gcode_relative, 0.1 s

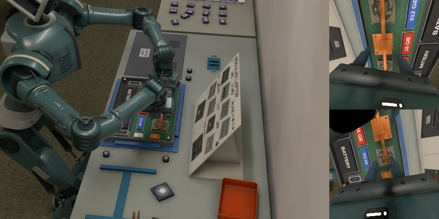R 471 -84 81, -1 41 -91, 100 3 0, 36. L 474 38 72, 0 0 -100, -97 25 0, 73. Base. Camera 640 -1397 1220, -9 76 -64, 99 13 2

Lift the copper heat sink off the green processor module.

T1 G91 G1 X1.0 Y10.9 Z-6.2 A1.6 B0.1 C0.0 S36.2
T2 G91 G1 X0.1 Y-1.7 Z-5.4 A0.1 B0.1 C4.2 S72.7
